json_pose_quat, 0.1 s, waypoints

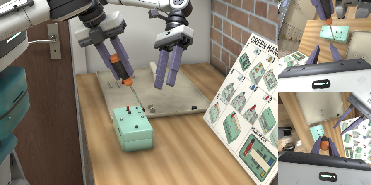R 402 116 194, 38 16 -91, 92 -18 35, 29. L 515 156 147, -20 -62 -75, -62 68 -40, 46. Base. Camera 529 -1030 574, -7 93 -36, 100 6 -3
{"right": {"position": [0.402, 0.116, 0.194], "rotation": [0.065, 0.743, 0.635, 0.199], "gripper": 0.029}, "left": {"position": [0.515, 0.156, 0.147], "rotation": [0.203, 0.282, -0.893, 0.285], "gripper": 0.046}, "base": [0.000, 0.000, 0.000]}

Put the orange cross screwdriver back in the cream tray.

{"right": {"position": [0.419, 0.120, 0.169], "rotation": [0.126, 0.619, 0.734, 0.250], "gripper": 0.001}, "left": {"position": [0.517, 0.157, 0.146]}}
